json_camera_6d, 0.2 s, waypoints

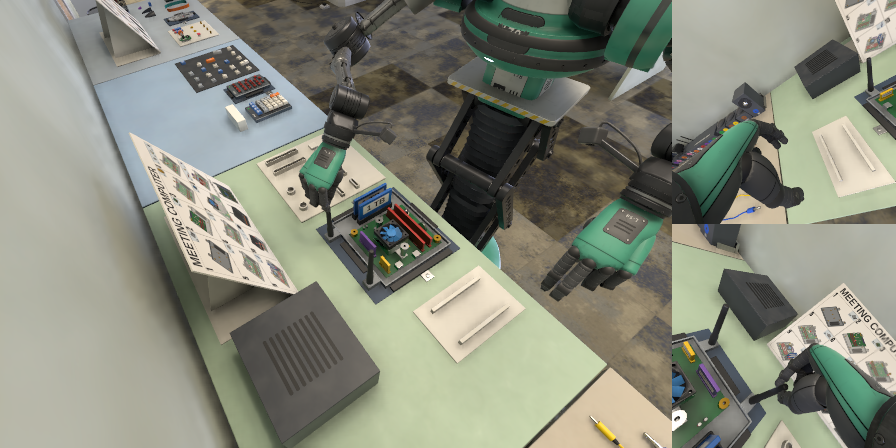R -19 -42 768, 0 64 77, -56 64 -52, 0, tips 8 38 124, 20 53 125, 6 45 70, -10 41 62, -21 40 56. L 362 75 542, 4 61 79, 73 -56 39, 68, tips 15 -5 125, 23 -88 126, 6 -89 126, -10 -40 66, -21 -39 59. Base. Camera 703, -5 -61 -79
{"right": {"position": [-0.019, -0.042, 0.768], "rotation": [0.827, 0.431, -0.361, -0.562, 0.639, -0.525], "gripper": 0.000, "thumb": [0.008, 0.038, 0.124], "index": [0.020, 0.053, 0.125], "middle": [0.006, 0.045, 0.070], "ring": [-0.010, 0.041, 0.062], "little": [-0.021, 0.040, 0.056]}, "left": {"position": [0.362, 0.075, 0.542], "rotation": [-0.679, -0.563, 0.471, 0.733, -0.556, 0.392], "gripper": 0.068, "thumb": [0.015, -0.005, 0.125], "index": [0.023, -0.088, 0.126], "middle": [0.006, -0.089, 0.126], "ring": [-0.010, -0.040, 0.066], "little": [-0.021, -0.039, 0.059]}, "base": [0.000, 0.000, 0.000]}

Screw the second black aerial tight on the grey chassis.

{"right": {"position": [-0.020, -0.043, 0.768], "rotation": [0.826, 0.433, -0.362, -0.564, 0.638, -0.524], "gripper": 0.000, "thumb": [0.020, 0.049, 0.121], "index": [0.018, 0.044, 0.122], "middle": [0.006, 0.045, 0.069], "ring": [-0.010, 0.041, 0.062], "little": [-0.021, 0.040, 0.056]}, "left": {"position": [0.361, 0.075, 0.542], "rotation": [-0.679, -0.563, 0.471, 0.733, -0.556, 0.392], "gripper": 0.068, "thumb": [0.015, -0.005, 0.125], "index": [0.023, -0.088, 0.126], "middle": [0.006, -0.089, 0.126], "ring": [-0.010, -0.040, 0.066], "little": [-0.021, -0.039, 0.059]}, "base": [0.000, 0.000, 0.000]}
